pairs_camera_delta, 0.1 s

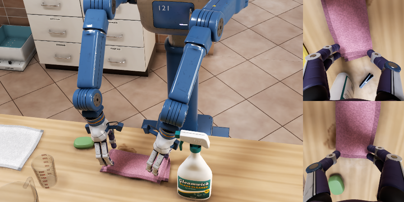R -139 178 1441, 25 78 57, -15 62 -77, 65, tips 0 -42 145, 12 41 147, -12 41 147. L 28 202 1394, -16 71 68, 53 -52 67, 66, tips 0 43 146, 12 -41 147, -12 -40 147. Camera 1113, -5 -75 -66

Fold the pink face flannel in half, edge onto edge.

R: position x=-1 y=+3 z=+2 rotation rx=+0.0 ry=+0.0 rz=+0.1 grip=+1 thumb thumb_x=+0 thumb_y=+0 thumb_z=+0 index index_x=+0 index_y=+0 index_z=+0 middle middle_x=+0 middle_y=+0 middle_z=+0 | L: position x=-1 y=+4 z=+3 rotation rx=+0.9 ry=-1.4 rz=-1.7 grip=+1 thumb thumb_x=+0 thumb_y=+1 thumb_z=+0 index index_x=+0 index_y=+0 index_z=+0 middle middle_x=+0 middle_y=+0 middle_z=+0
